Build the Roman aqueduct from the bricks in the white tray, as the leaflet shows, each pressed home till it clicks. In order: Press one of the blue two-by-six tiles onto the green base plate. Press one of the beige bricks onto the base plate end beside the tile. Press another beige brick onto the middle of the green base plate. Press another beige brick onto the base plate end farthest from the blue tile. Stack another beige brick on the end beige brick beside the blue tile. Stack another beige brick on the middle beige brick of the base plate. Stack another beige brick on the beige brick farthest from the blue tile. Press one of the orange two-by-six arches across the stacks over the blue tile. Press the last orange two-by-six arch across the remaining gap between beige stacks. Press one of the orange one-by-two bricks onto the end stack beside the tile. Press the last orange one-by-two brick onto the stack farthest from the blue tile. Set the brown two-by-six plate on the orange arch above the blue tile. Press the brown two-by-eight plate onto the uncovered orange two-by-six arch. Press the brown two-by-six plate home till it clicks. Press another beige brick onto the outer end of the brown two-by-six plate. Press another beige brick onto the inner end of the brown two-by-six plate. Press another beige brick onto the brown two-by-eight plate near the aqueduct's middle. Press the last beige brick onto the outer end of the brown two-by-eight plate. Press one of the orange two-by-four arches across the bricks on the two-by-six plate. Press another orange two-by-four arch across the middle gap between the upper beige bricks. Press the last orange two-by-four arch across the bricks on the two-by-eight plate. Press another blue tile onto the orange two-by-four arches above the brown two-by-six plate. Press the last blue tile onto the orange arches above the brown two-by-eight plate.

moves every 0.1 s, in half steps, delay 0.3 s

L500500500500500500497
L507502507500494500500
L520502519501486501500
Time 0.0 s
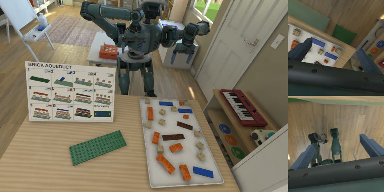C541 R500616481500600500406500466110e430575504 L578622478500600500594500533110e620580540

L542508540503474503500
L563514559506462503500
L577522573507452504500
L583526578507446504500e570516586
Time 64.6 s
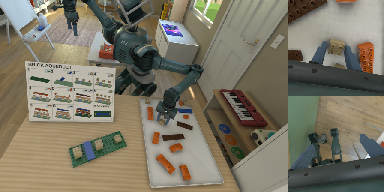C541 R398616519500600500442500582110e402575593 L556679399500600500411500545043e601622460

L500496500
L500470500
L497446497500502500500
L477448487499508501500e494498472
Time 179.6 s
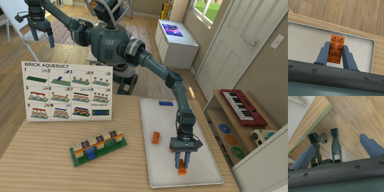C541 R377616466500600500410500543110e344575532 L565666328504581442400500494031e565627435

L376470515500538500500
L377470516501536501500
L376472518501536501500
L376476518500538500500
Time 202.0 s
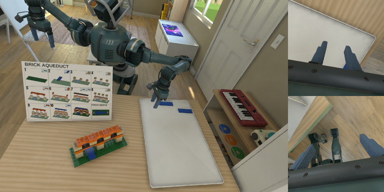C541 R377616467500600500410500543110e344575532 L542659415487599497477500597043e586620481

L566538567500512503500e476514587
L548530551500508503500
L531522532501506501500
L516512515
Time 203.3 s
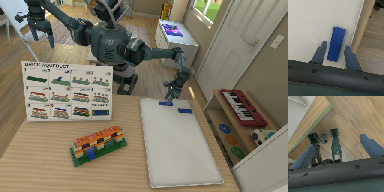C541 R377616466500600500410500543110e344575532 L567676441481598499491500600043e581624517

L500500500500500500463
hold
L500496500
L500468500
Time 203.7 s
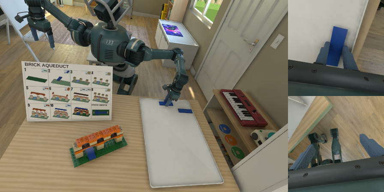C541 R377616466500600500410500543110e344575532 L567680441480598499491500600031e581625517

L497442497
L478444479500498500500
L456460459500494500500e517498453
L436464440500492500500
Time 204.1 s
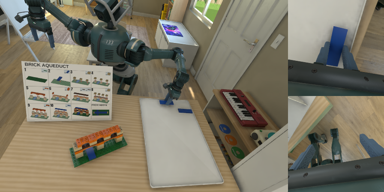C541 R377616466500600500410500543110e344575532 L567674441481598498491500600031e581624517

L423460427499490501500
L416460423499490501500
L414462422501490501500e511492384
L414464419501488501500e501498374
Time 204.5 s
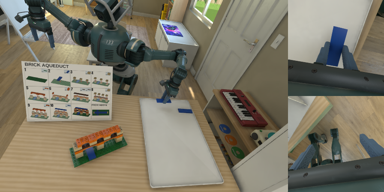C541 R377616467500600500410500543110e344575532 L554665429481598497486500599031e585622502

L414466419499488501500e491500379
L414466419497490500500
L414466419497490500500
L413468420500488500500
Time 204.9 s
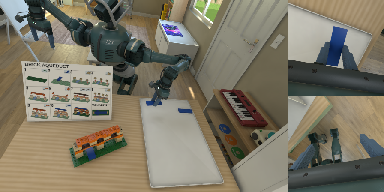C541 R377616466500600500410500543110e344575532 L535657412481598496478499597031e586620476

L413470420500488500500
L413474420499490501500
L413476418499490501500
L413482418499490499500e419494408
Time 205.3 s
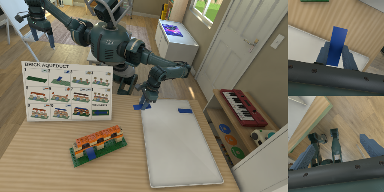C541 R377616466500600500410500543110e344575532 L517650395481598495470499595031e576620450

L411488416499488499500e416488418
L411496416497488500500
L411504416497490500500
L411508416497490500500
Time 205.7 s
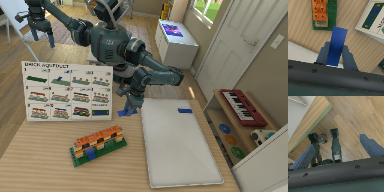C541 R377616466500600500410500543110e344575532 L500646380482598493463499593031e564620433

L413510415497490500500
L417510419497490500500
L424512426497490500500
L442512442497492500500
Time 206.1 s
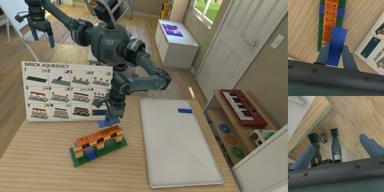C541 R377616466500600500410500543110e344575532 L478647360482598492455499589031e537618416

L461510460497494500500
L481508477
L495508490
hold
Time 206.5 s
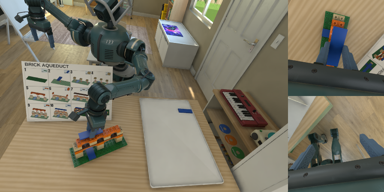C541 R377616466500600500410500543110e344575532 L464650348483598490449500586031e517615411

hold
hold
hold
L500506500501500499500
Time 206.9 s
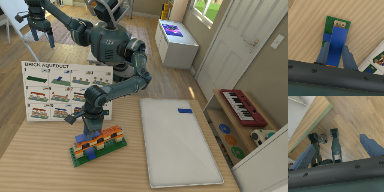C541 R377616466500600500410500543110e344575532 L463651346483598489449500586031e515616411

L500512500504502496500
L500512500
L500508500
L500508500
L500508500
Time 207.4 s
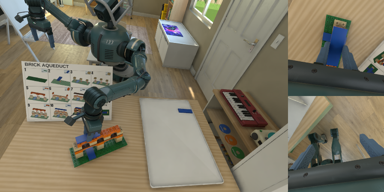C541 R377616466500600500410500543110e344575532 L463653346484598492450500587031e514616411

L500516500
L501528501501500499500
L504538501503500497500
L504548501
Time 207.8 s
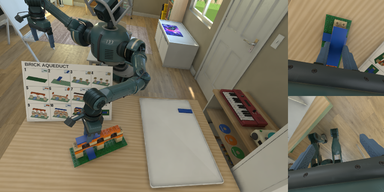C541 R377616467500600500410500543110e344575532 L463654346484598491450500587031e514617411

L504550501
hold
hold
L503524500
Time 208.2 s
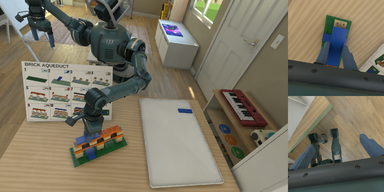C541 R377616467500600499410501543110e344575532 L463655346483598489449501586031e515618411

L500506500506500497512
L500502500
hold
hold
L500494500
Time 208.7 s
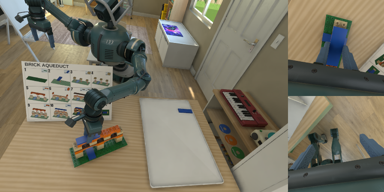C541 R377616466500600500410500543110e344575532 L463655346484598491449500586040e514617411

L500480500
L500464500499500501470
L501472501497500503500
L504492501496500507500
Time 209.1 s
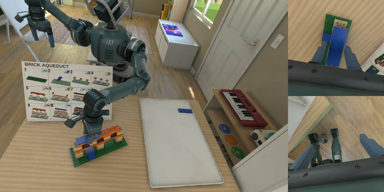C541 R377616466500600500410500543110e344575532 L463654346485598492449499586043e514616411

L506504503493500513500
L507504504492500514500
L507502504492500512500
L503504503493500510500
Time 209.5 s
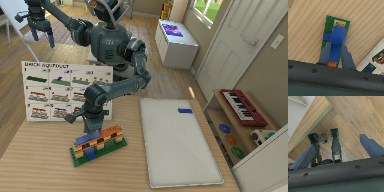C541 R377616466500600500410500543110e344575532 L464650346481598489449499586016e518616412

L501518501
L503530500
L503538500501500499500
L503544503
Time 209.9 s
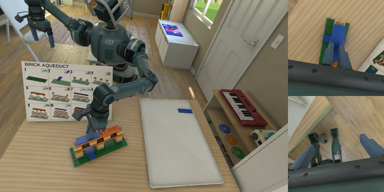C541 R377616467500600500410500543110e344575532 L465650347473595484450500586013e525619413

L504548501
L504544501507500496500
L501518501507500496500
L497490497506500497500
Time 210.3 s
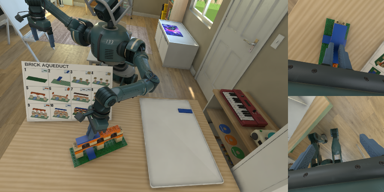C541 R377616467500600499410501543110e344575532 L465653347471594482449501586013e527621413

L476484485
L457490476
L467510483
L490526493499500499500
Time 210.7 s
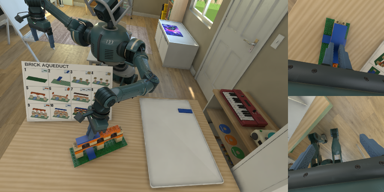C541 R377616466500600500410500543110e344575532 L465651346472595484449499586013e523619412

L503536500
L504544501501500499500
L504548501504500496500
L504544501
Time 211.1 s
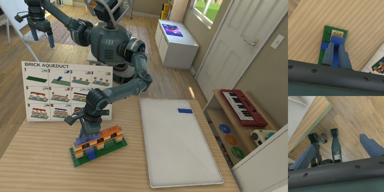C541 R377616467500600499410500543110e344575532 L459653344472594484450500586013e518619411

L503518500
L504490501506500497500
L519484509503500500500
L532488519
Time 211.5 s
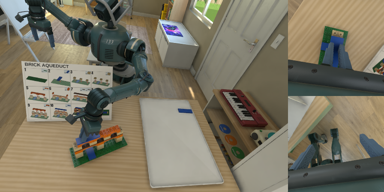C541 R377616467500600499410501543110e344575532 L459653344471594482450501586013e518619411

L526510516
L509526505
L501538501501500499500
L503546503503500497500
